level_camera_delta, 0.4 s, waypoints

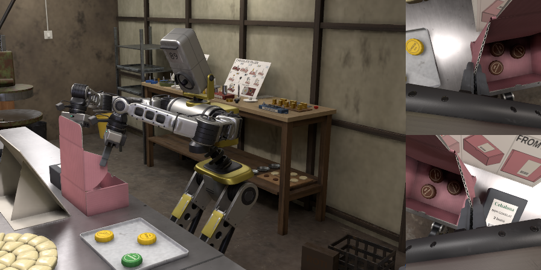R -510 511 1827, -15 93 -33, -92 -1 39, 2. L -341 511 1598, -36 93 -10, -23 1 97, 2. Base. Camera 703, 0 25 97, 100 0 0

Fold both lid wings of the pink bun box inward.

R526504489496545503498 L502512529495459515498 B500500500
